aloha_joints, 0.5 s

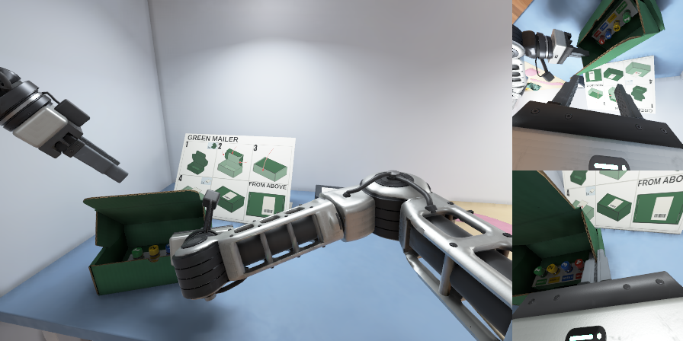R joints 95 21 -103 110 -157 89 102, 552 -47 95, 92 -9 -38, -9 -100 1, 2. L joints 122 38 -99 78 -51 69 -28, 538 101 269, 27 -59 -76, 92 38 4, 66. Torso joints 301. Base. Head -18 18. Camera 128 -29 378, 90 -30 -31, -31 -95 0
[2.125, 0.661, -1.721, 1.358, -0.898, 1.203, -0.485, 0.60, 1.654, 0.367, -1.791, 1.923, -2.738, 1.555, 1.775, 0.02, 0.301, 0.000, 0.000, 0.000, -0.315, 0.315]

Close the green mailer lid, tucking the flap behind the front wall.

[1.974, 0.351, -1.633, 0.831, -0.790, 1.526, -0.966, 0.60, 1.653, 0.370, -1.787, 1.923, -2.725, 1.547, 1.770, 0.00, 0.300, 0.000, 0.000, 0.000, -0.316, 0.316]
